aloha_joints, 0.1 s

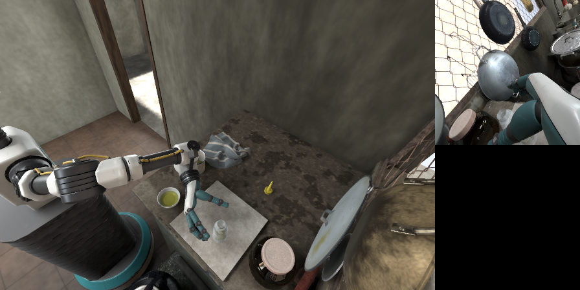R joints -23 128 75 -123 102 8, 335 -724 127, 17 -95 -26, -98 -18 2, 96, tips 15 -10 124, 21 103 125, 4 104 125, -13 104 121, -27 99 105. Torso joints 370. Camera 142 -876 707, 53 44 -72, 67 -74 4
[-0.405, 2.231, 1.302, -2.153, 1.773, 0.133, 1.00, 0.015, -0.010, 0.124, 0.021, 0.103, 0.125, 0.004, 0.104, 0.125, -0.013, 0.104, 0.121, -0.027, 0.099, 0.105, 0.370]

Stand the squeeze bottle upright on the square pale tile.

[-0.343, 2.257, 1.322, -2.152, 1.808, 0.087, 1.00, 0.015, -0.010, 0.124, 0.021, 0.103, 0.125, 0.004, 0.104, 0.125, -0.012, 0.103, 0.122, -0.028, 0.103, 0.103, 0.370]
